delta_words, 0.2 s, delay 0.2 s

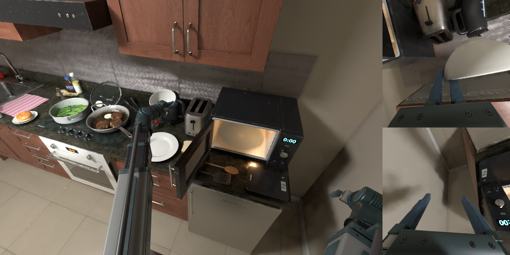R 592 664 323, 42 82 39, -68 0 73, 80. L -93 538 813, 46 28 84, -85 -14 51, 13. Camera 1817, 0 66 75, 100 0 0

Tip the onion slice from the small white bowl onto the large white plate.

R right 0 L left 32 away 14 ccw 1 close 13
